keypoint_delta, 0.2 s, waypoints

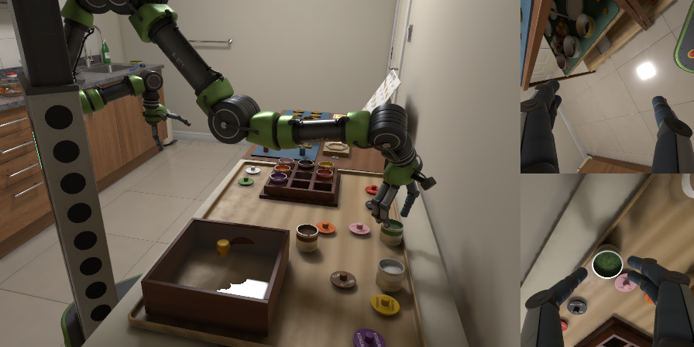R 320 434 757, 0 100 0, -86 0 -52, 57, tips 0 -37 146, 12 36 147, -12 37 147. L -351 453 1436, 47 82 32, -68 57 -46, 126, tips 0 75 145, 12 -74 147, -12 -74 147. Base. Camera 510, 0 40 92, 100 -1 0

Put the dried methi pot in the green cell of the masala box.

R500520500497500498505500503t500504500i500496500m500496500 L500500500 B500500500
